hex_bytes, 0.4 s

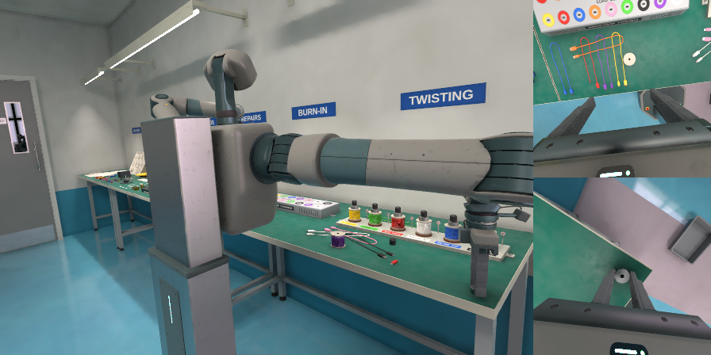R 519 440 736, 0 100 0, -40 0 -92, 33. L -139 173 1500, 0 100 0, 68 0 -74, 128. Base. Camera 456, -1 16 99, 100 6 0

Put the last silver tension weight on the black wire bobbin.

8147B8479800800800FFD800800800800800800000800800800
